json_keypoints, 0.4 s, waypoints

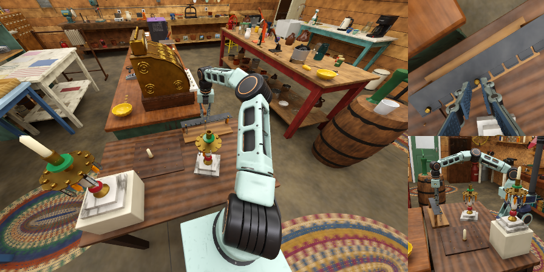R 672 -81 943, -1 1 -100, -25 -97 0, 21. Base. Camera -4 114 1523, 65 -18 -74, -27 -96 0
{"arm": {"points": [672.8, -81.6, 1063.2, 677.4, -61.0, 943.3, 667.0, -100.9, 943.1]}, "base": [0.0, 0.0, 0.000]}

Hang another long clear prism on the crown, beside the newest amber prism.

{"arm": {"points": [669.5, -83.4, 1042.2, 675.0, -63.0, 922.3, 664.6, -102.9, 922.1]}}
